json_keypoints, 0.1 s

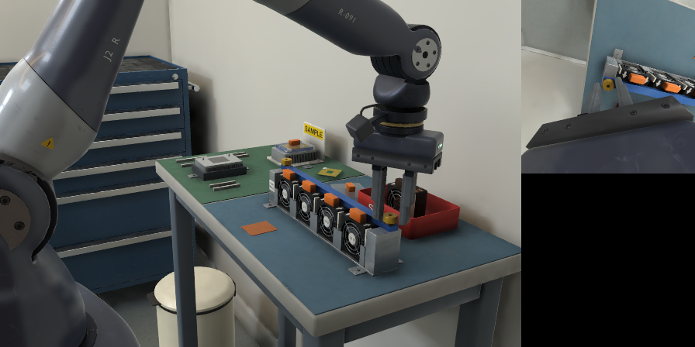R 524 -174 90, 0 0 -100, -22 97 0, 27. Base. Camera -90 -528 382, 67 67 -32, 71 -71 0
{"arm": {"points": [524.3, -173.5, 209.8, 529.0, -196.8, 89.8, 518.5, -150.8, 89.8]}, "base": [0.0, 0.0, 0.000]}

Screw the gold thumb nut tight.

{"arm": {"points": [524.0, -172.8, 209.2, 540.6, -193.7, 89.3, 506.5, -152.9, 89.2]}}
